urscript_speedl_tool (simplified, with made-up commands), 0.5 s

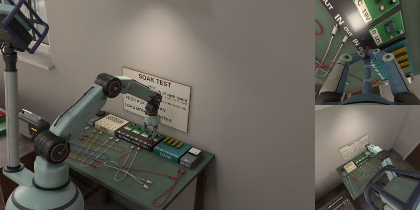R 1 1042 1666, 0 100 1, 100 0 -10, 1, tips 0 -8 146, 9 4 147, -7 3 147. Base. Camera 1131, 1 45 89, 100 -3 0

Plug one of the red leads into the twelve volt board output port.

speedl(in_tool([0.000, 0.000, 0.000, 0.00, 0.00, 0.00]), a=5)
rq_move(219)
set_thumb([0.000, -0.028, 0.003])
set_index([0.023, 0.011, 0.003])
set_middle([-0.019, 0.009, 0.001])
set_base([0.000, 0.000, 0.000])
